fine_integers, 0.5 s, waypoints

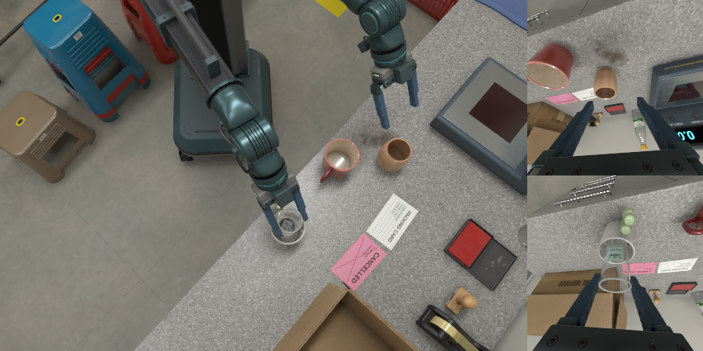R 765 238 157, 49 28 -83, -50 87 0, 53. L 522 505 164, 49 35 -80, -57 82 0, 80. Camera 883 182 947, -27 0 -96, 4 100 -1
76549,23849,15710,-6552,24686,2010,5328,52179,50500,16351,-7530,23994,2565,8000

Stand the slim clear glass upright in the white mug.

76382,23767,11149,-6501,24478,2069,4330,52074,50475,11773,-7472,23808,2626,8000
